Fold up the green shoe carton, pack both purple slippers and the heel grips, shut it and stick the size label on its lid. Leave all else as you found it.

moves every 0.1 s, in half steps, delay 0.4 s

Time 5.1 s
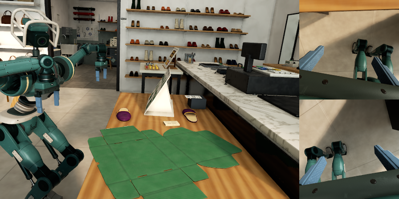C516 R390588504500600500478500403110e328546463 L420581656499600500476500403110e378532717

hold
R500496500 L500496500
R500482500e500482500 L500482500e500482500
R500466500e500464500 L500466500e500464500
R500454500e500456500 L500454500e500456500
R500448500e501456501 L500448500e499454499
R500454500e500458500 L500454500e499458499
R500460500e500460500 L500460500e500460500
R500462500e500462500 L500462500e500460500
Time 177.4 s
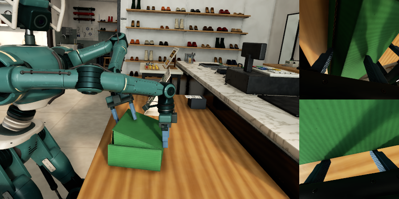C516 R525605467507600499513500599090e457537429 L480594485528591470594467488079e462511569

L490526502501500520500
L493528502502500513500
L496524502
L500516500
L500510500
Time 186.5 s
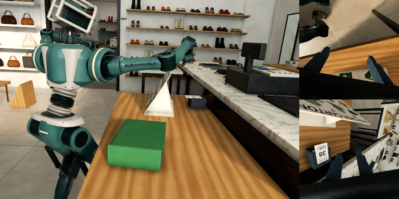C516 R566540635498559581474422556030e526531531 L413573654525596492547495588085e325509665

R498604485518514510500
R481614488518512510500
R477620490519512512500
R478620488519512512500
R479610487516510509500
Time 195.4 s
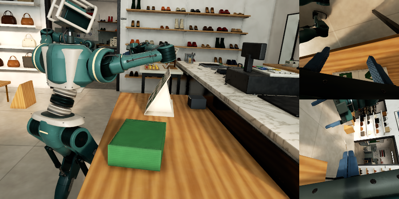C516 R460533649428527564480404518000e525521543 L413573654525596492547495588085e325509665

hold
B499500499
B495498490
B489496474
B481494457
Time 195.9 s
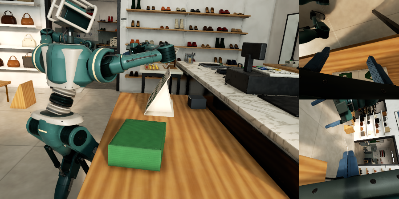C516 R460533650428527564480404518000e525521543 L413573654525596492547495588085e325509665

B475492444
R500500497 B473491439
B474492441
B477493447
B482495460
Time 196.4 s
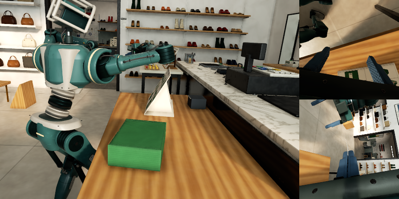C516 R469533633437527573482404520000e520521519 L423573643524596489557495582085e337509665

B490497477
B496498489
B495496485
B489492469
R500498494500500500500 B482488452
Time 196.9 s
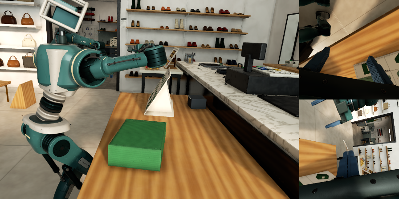C516 R478533607450527583486404523000e509521487 L434573625522596485570495571085e353509662

B477486441
B476486439
B478486443
B482488452
B488492466
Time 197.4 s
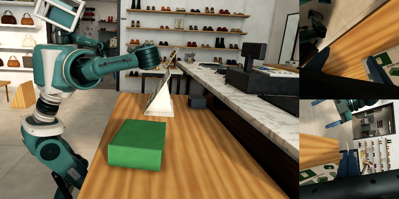C516 R484533586462527589489404525000e498521462 L443573610520596482580495560085e368509657

B494497484
B497497490
B495492479
B489486461
B484481447
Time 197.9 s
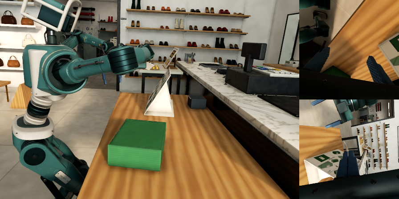C516 R487533560477527593493404526000e481521436 L450573590517596480588495547085e384509649

B482478439
B482479440
B484481447
B488485458
B493491475
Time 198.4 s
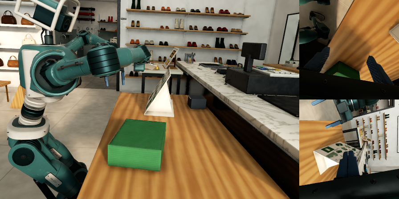C516 R489533534492527596498404527000e464521412 L458573569513596477594495533085e401509637

B497496488
B498495486
B495488470
B492480453
B490475441
